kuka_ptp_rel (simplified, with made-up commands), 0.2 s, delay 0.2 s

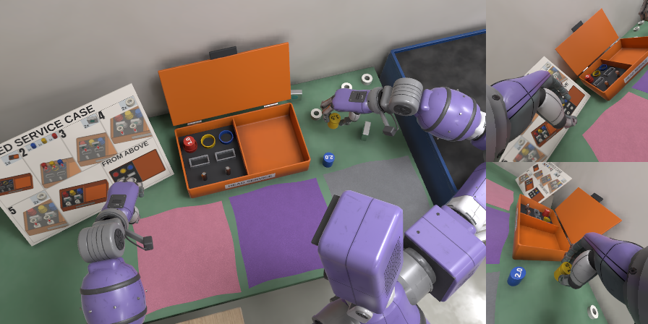R joints 114 88 -63 120 95 -56 4, 488 -294 107, 18 10 -98, 85 48 21, 24, tips 15 27 124, 24 65 125, 6 66 125, -10 42 56. L joints 142 61 -81 86 108 -69 -13, 590 258 203, 13 -11 -98, -75 64 -17, 37, tips 15 -20 124, 21 -73 126, 4 -73 125, -12 -73 121. Torso joints 305. Base. Camera 114 297 1300, 33 -25 -91, -64 -77 -3

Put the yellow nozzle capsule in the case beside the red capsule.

R: PTP_REL {A1 6.13, A2 -5.26, A3 -5.58, A4 -1.30, A5 -3.09, A6 -0.86, A7 4.53}
R: GRIP(8.7)
L: PTP_REL {A1 0.40, A2 -0.07, A3 -0.19, A4 -0.10, A5 0.13, A6 -0.10, A7 0.02}
L: GRIP(37.2)
SET_torso({t1 -1.5})
